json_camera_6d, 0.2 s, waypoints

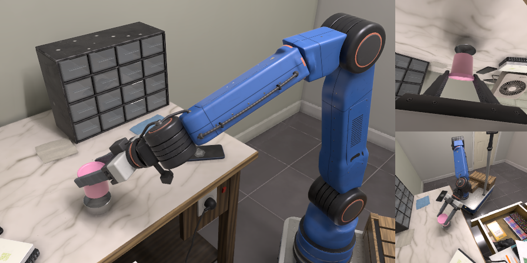R -268 101 888, -78 29 56, -37 51 -78, 74. Camera 1451, -1 -83 -55
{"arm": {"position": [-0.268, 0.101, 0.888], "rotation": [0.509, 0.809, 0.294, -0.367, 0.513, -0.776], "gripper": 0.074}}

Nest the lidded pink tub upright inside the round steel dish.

{"arm": {"position": [-0.269, 0.116, 0.897], "rotation": [0.509, 0.810, 0.292, -0.369, 0.511, -0.776], "gripper": 0.069}}
